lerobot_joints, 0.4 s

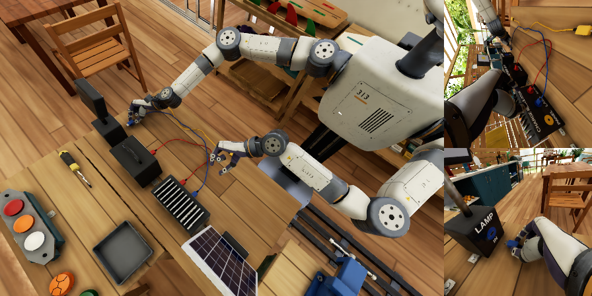R joints 60 71 -91 62 18 -31 152, 606 -713 22, 70 -1 -71, 5 -100 6, 4, tips 16 33 124, 16 61 125, 7 44 68, -10 40 60, -21 40 55. L joints 77 -6 -85 84 40 -55 -15, 547 -250 158, 71 -1 -70, 9 99 9, 18, tips 15 -24 124, 15 -70 126, 7 -44 74, -10 -40 66, -21 -39 60. Torso joints 717. Base. Camera 775 -95 791, -41 -27 -87, -68 73 9
{"right_j1.pos": 60.5, "right_j2.pos": 70.9, "right_j3.pos": -91.1, "right_j4.pos": 62.3, "right_j5.pos": 18.3, "right_j6.pos": -30.6, "right_j7.pos": 151.8, "right_grip.pos": 4, "right_thumb_x.pos": 16.0, "right_thumb_y.pos": 33.4, "right_thumb_z.pos": 124.0, "right_index_x.pos": 15.5, "right_index_y.pos": 61.0, "right_index_z.pos": 124.9, "right_middle_x.pos": 6.5, "right_middle_y.pos": 43.6, "right_middle_z.pos": 67.7, "right_ring_x.pos": -9.8, "right_ring_y.pos": 40.2, "right_ring_z.pos": 59.9, "right_little_x.pos": -21.2, "right_little_y.pos": 39.7, "right_little_z.pos": 54.6, "left_j1.pos": 77.0, "left_j2.pos": -5.7, "left_j3.pos": -84.9, "left_j4.pos": 83.5, "left_j5.pos": 39.8, "left_j6.pos": -55.5, "left_j7.pos": -14.7, "left_grip.pos": 19, "left_thumb_x.pos": 15.1, "left_thumb_y.pos": -23.7, "left_thumb_z.pos": 124.1, "left_index_x.pos": 15.2, "left_index_y.pos": -70.2, "left_index_z.pos": 125.7, "left_middle_x.pos": 6.5, "left_middle_y.pos": -43.5, "left_middle_z.pos": 73.8, "left_ring_x.pos": -9.8, "left_ring_y.pos": -40.4, "left_ring_z.pos": 66.1, "left_little_x.pos": -21.2, "left_little_y.pos": -39.0, "left_little_z.pos": 59.5, "t1.pos": 717.4, "forward.pos": 0.0, "left.pos": 0.0, "turn_left.pos": 0.0}

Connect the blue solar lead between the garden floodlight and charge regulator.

{"right_j1.pos": 64.2, "right_j2.pos": 74.5, "right_j3.pos": -89.5, "right_j4.pos": 68.6, "right_j5.pos": 23.2, "right_j6.pos": -36.8, "right_j7.pos": 145.7, "right_grip.pos": 0, "right_thumb_x.pos": 16.0, "right_thumb_y.pos": 39.4, "right_thumb_z.pos": 122.0, "right_index_x.pos": 16.6, "right_index_y.pos": 53.5, "right_index_z.pos": 122.9, "right_middle_x.pos": 6.6, "right_middle_y.pos": 43.6, "right_middle_z.pos": 63.7, "right_ring_x.pos": -9.8, "right_ring_y.pos": 41.3, "right_ring_z.pos": 57.1, "right_little_x.pos": -21.4, "right_little_y.pos": 41.1, "right_little_z.pos": 51.6, "left_j1.pos": 77.0, "left_j2.pos": -5.7, "left_j3.pos": -84.9, "left_j4.pos": 83.4, "left_j5.pos": 39.9, "left_j6.pos": -55.4, "left_j7.pos": -14.8, "left_grip.pos": 19, "left_thumb_x.pos": 15.6, "left_thumb_y.pos": -23.3, "left_thumb_z.pos": 124.2, "left_index_x.pos": 15.2, "left_index_y.pos": -69.8, "left_index_z.pos": 125.7, "left_middle_x.pos": 6.5, "left_middle_y.pos": -43.6, "left_middle_z.pos": 73.3, "left_ring_x.pos": -9.9, "left_ring_y.pos": -40.5, "left_ring_z.pos": 66.1, "left_little_x.pos": -20.9, "left_little_y.pos": -38.9, "left_little_z.pos": 59.5, "t1.pos": 717.4, "forward.pos": 0.0, "left.pos": 0.0, "turn_left.pos": 0.0}
